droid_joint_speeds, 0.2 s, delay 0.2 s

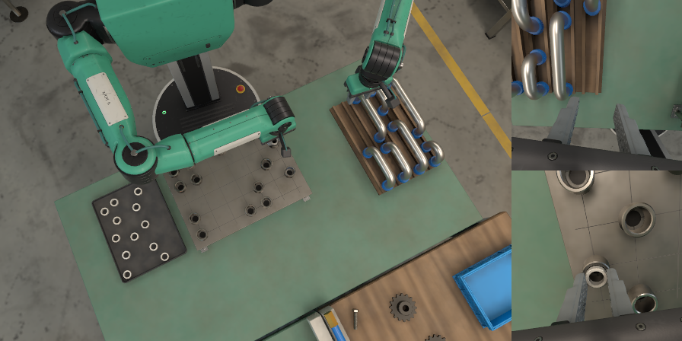R joints 90 -7 -98 90 -91 83 -91, 442 185 959, 0 -1 -100, 14 -99 1, 24. L joints 101 84 -91 121 96 -98 37, 435 442 1077, 0 0 -100, 0 -100 0, 42. Torso joints 664. Base. Camera 784 20 2081, -23 7 -97, 32 95 -1

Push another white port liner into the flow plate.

[0.00, 0.00, 0.00, -0.01, 0.00, 0.00, -0.01, 0.68, 0.00, 0.00, 0.00, 0.00, 0.00, 0.00, 0.00, 0.62, 0.000, 0.000, 0.000, 0.00]
